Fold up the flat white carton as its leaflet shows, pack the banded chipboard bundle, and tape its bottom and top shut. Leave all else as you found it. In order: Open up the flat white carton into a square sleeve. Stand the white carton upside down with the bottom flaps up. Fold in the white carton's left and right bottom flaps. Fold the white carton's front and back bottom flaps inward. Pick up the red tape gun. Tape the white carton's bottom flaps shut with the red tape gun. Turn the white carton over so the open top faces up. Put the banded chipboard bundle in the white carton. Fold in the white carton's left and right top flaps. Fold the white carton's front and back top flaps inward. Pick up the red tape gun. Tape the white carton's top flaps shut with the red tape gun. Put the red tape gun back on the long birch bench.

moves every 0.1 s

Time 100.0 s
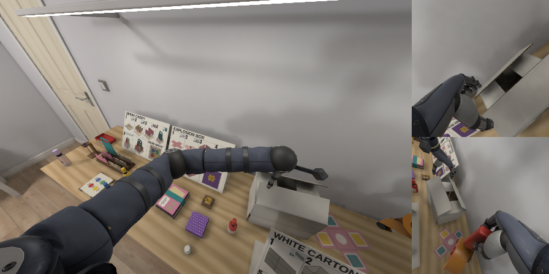C539 R656576290502600491470509595016t514531624i517562625m504562625r488554622l473557609e636554205 L566619333500600499454499411079t515500624i521406626m504406625r488405621l472405607e474584321

R501498496 L502499498500501500500
R500498497 L501500499
R500498499500500500500 Le500496502
R499498500
hold
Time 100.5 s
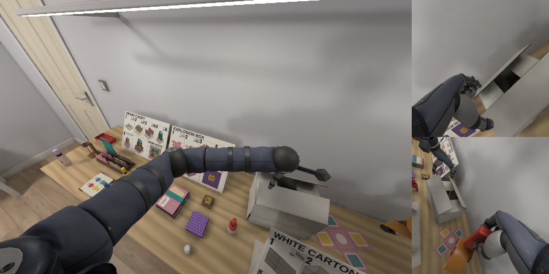C539 R656576289502600491471509595016t514531624i517562625m504562625r488554622l473557609e636554204 L567619333500600499453499412079t515500624i521406626m504406625r488405621l472405607e475583321

hold
L500501500
L504507502e503496500
L508515505501499500500e506493500
L507521505e506493500
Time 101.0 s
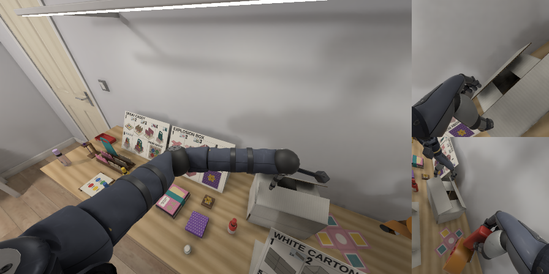C539 R656576289502600491471509595016t514531624i517562625m504562625r488554622l473557609e636554204 L569623334500600500454499411079t515500624i521406626m504406625r488405621l472405607e476581321

L504525503e503497500
L502525501e501502499
L500524500
L498524499i500501500
L498524499
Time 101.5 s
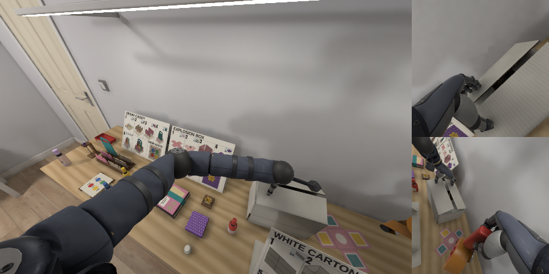C539 R656575289502600491471509595016t514531624i517562625m504562625r488554622l473557609e636554204 L570635335500600500453500411080t515501624i521406625m504406625r488405621l472405607e477583320

L498522500i500501500
L499519501m499500501
hold
L498509500m499497501
Lt502500501
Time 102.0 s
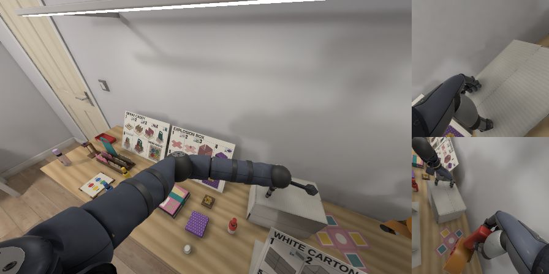C539 R656575289502600491471509595016t514531624i517562625m504562625r488554622l473557609e636554205 L571639335500600500453500412078t514500624i521406625m504408625r488405621l472405607e478586319

Lm500496501
Lm500496501
L498508501t503501500m500495501
hold
Lm499494502
hold
